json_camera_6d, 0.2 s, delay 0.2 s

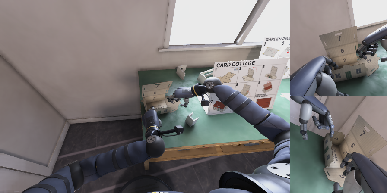R 183 48 680, -10 63 77, -94 -31 14, 27, tips 16 18 107, 16 76 107, 6 44 74, -10 40 66, -21 39 59. L 62 108 613, 28 17 94, 37 89 -27, 53, tips 15 0 125, 15 -94 125, 6 -44 74, -10 -40 66, -22 -39 59. Base. Head -10 49. Camera 590, 0 -66 -75
{"right": {"position": [0.183, 0.048, 0.680], "rotation": [-0.326, 0.711, -0.623, -0.940, -0.312, 0.135], "gripper": 0.027, "thumb": [0.016, 0.018, 0.107], "index": [0.016, 0.076, 0.107], "middle": [0.006, 0.044, 0.074], "ring": [-0.010, 0.040, 0.066], "little": [-0.021, 0.039, 0.059]}, "left": {"position": [0.062, 0.108, 0.613], "rotation": [0.884, -0.429, -0.185, 0.373, 0.888, -0.270], "gripper": 0.053, "thumb": [0.015, 0.000, 0.125], "index": [0.015, -0.094, 0.125], "middle": [0.006, -0.044, 0.074], "ring": [-0.010, -0.040, 0.066], "little": [-0.022, -0.039, 0.059]}, "base": [0.000, 0.000, 0.000], "head": [-0.177, 0.850]}

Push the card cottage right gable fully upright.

{"right": {"position": [0.181, 0.055, 0.692], "rotation": [-0.339, 0.708, -0.620, -0.936, -0.322, 0.144], "gripper": 0.027, "thumb": [0.015, 0.018, 0.107], "index": [0.016, 0.075, 0.107], "middle": [0.006, 0.044, 0.074], "ring": [-0.010, 0.040, 0.065], "little": [-0.021, 0.040, 0.059]}, "left": {"position": [0.062, 0.116, 0.620], "rotation": [0.884, -0.428, -0.186, 0.373, 0.888, -0.270], "gripper": 0.053, "thumb": [0.015, 0.000, 0.125], "index": [0.015, -0.094, 0.125], "middle": [0.006, -0.044, 0.074], "ring": [-0.010, -0.040, 0.067], "little": [-0.022, -0.039, 0.060]}, "base": [0.000, 0.000, 0.000], "head": [-0.177, 0.850]}
